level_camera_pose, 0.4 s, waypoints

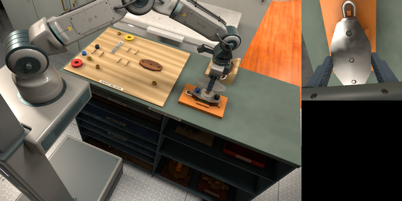R 312 653 674, 0 100 0, 40 0 91, 64. Base. Camera 1585, 6 76 65, 100 -7 0
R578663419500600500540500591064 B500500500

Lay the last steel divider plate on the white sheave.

R578673419500600499541500591054
